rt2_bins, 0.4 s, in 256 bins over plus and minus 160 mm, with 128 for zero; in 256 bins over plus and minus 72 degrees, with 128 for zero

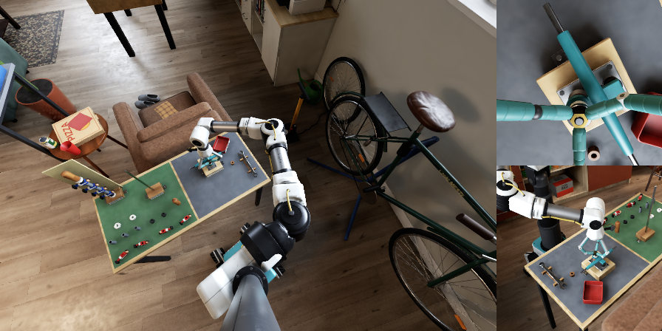R 586 -185 80, 0 0 -100, 39 -92 0, 16, tips 0 -15 168, 13 7 168, -12 7 168. Camera 37 -46 1165, 33 -26 -91, -63 -78 0

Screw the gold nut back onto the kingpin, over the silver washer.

0 128 128 128 128 128 128 255 128 131 126 125 126 126 132 126 126
